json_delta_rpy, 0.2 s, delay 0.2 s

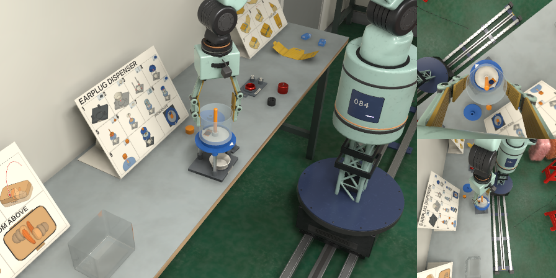R 690 -342 210, 0 0 -100, 71 -71 0, 106. Base. Camera 1810 303 1141, -67 -40 -62, -52 86 0

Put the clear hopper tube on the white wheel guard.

{"arm": {"position": {"x": 0.3, "y": -0.2, "z": -6.0}, "grip": 0.54}}
